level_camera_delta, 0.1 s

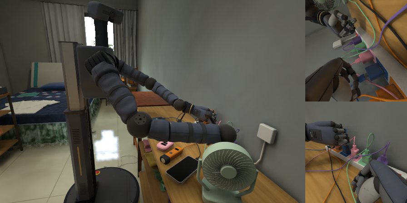R 290 403 663, -33 79 52, 85 0 53, 0, tips 21 44 80, 17 48 125, 6 43 75, -10 40 66, -21 35 61. L 375 336 820, 94 27 20, -21 4 98, 0, tips 16 -39 107, 19 -52 109, 7 -45 63, -10 -43 56, -22 -41 51. Base. Camera 442, 1 28 96, 100 -3 0

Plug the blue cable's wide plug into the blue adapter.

R500500500t500500500i500500500m500500500r500500501l500500500 L500502500500500500500t503491495i502509494m500500501r500500500l501500501 B500500500
